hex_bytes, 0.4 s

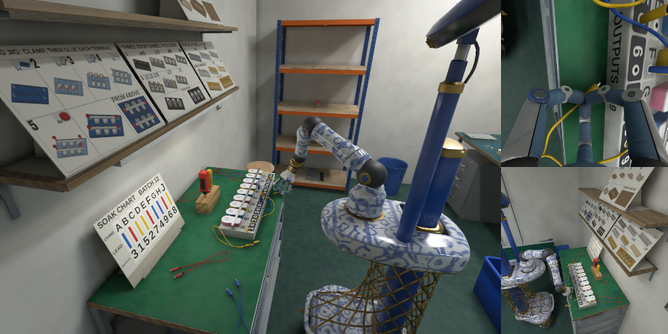R 164 824 1355, -49 86 -17, -69 -26 67, 4, tips 0 -9 133, 9 5 130, -9 6 133. Base. Camera 837, 0 43 90, 100 0 0

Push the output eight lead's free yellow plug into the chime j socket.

8D287C666800800800FFF8008008007F47FA8058027F67F2800800800
